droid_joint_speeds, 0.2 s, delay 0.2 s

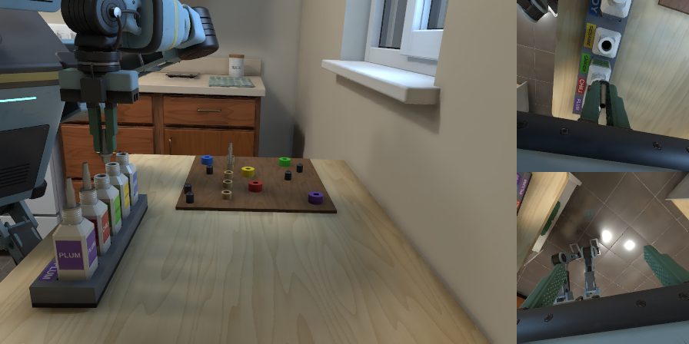R joints 153 62 -79 124 -56 111 -110, 358 -280 1041, 0 0 -100, 0 -100 0, 110. L joints 147 23 -92 101 112 -93 29, 463 60 969, -1 0 -100, 76 64 -1, 10. Torso joints 294. Base. Camera 1062 -317 1153, -56 76 -32, 80 60 4

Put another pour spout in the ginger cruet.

[0.00, 0.01, 0.00, 0.00, 0.00, 0.00, -0.01, 0.00, -0.01, -0.02, -0.01, -0.01, -0.01, 0.01, 0.00, 1.00, 0.001, 0.000, 0.000, 0.00]
